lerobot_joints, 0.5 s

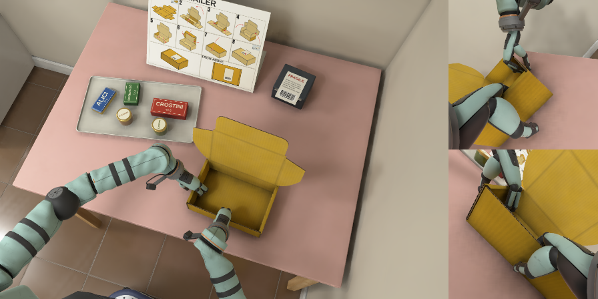R joints 38 35 -30 107 47 -97 74, 549 -171 797, 5 0 -100, 100 1 5, 0, tips 12 33 104, 18 42 105, 3 43 104. L joints 78 17 -56 46 116 -69 -37, 600 -42 802, 0 -6 -100, -7 100 -6, 35, tips 13 -16 105, 18 -63 105, 3 -64 105. Torso joints 196. Base. Camera 297 -293 2080, 35 16 -93, 41 -91 0
{"right_j1.pos": 38.3, "right_j2.pos": 34.6, "right_j3.pos": -29.6, "right_j4.pos": 107.5, "right_j5.pos": 46.9, "right_j6.pos": -97.2, "right_j7.pos": 74.5, "right_grip.pos": 0, "right_thumb_x.pos": 12.4, "right_thumb_y.pos": 33.1, "right_thumb_z.pos": 104.4, "right_index_x.pos": 17.6, "right_index_y.pos": 41.6, "right_index_z.pos": 105.3, "right_middle_x.pos": 3.1, "right_middle_y.pos": 42.8, "right_middle_z.pos": 104.1, "left_j1.pos": 77.8, "left_j2.pos": 17.3, "left_j3.pos": -56.3, "left_j4.pos": 45.7, "left_j5.pos": 115.6, "left_j6.pos": -69.4, "left_j7.pos": -37.4, "left_grip.pos": 43, "left_thumb_x.pos": 12.8, "left_thumb_y.pos": -15.9, "left_thumb_z.pos": 104.7, "left_index_x.pos": 17.7, "left_index_y.pos": -63.1, "left_index_z.pos": 105.3, "left_middle_x.pos": 3.4, "left_middle_y.pos": -63.5, "left_middle_z.pos": 105.4, "t1.pos": 196.4, "forward.pos": 0.0, "left.pos": 0.0, "turn_left.pos": 0.0}

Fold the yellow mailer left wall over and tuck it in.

{"right_j1.pos": 37.9, "right_j2.pos": 34.6, "right_j3.pos": -30.1, "right_j4.pos": 106.6, "right_j5.pos": 46.2, "right_j6.pos": -95.9, "right_j7.pos": 74.0, "right_grip.pos": 0, "right_thumb_x.pos": 18.1, "right_thumb_y.pos": 68.5, "right_thumb_z.pos": 83.3, "right_index_x.pos": 15.1, "right_index_y.pos": 17.5, "right_index_z.pos": 91.6, "right_middle_x.pos": 4.4, "right_middle_y.pos": 31.6, "right_middle_z.pos": 98.0, "left_j1.pos": 81.9, "left_j2.pos": 21.3, "left_j3.pos": -55.6, "left_j4.pos": 52.4, "left_j5.pos": 117.6, "left_j6.pos": -74.8, "left_j7.pos": -29.0, "left_grip.pos": 43, "left_thumb_x.pos": 12.9, "left_thumb_y.pos": -15.8, "left_thumb_z.pos": 104.7, "left_index_x.pos": 17.6, "left_index_y.pos": -62.6, "left_index_z.pos": 105.4, "left_middle_x.pos": 3.4, "left_middle_y.pos": -63.5, "left_middle_z.pos": 105.5, "t1.pos": 195.9, "forward.pos": 0.1, "left.pos": -0.1, "turn_left.pos": 0.0}
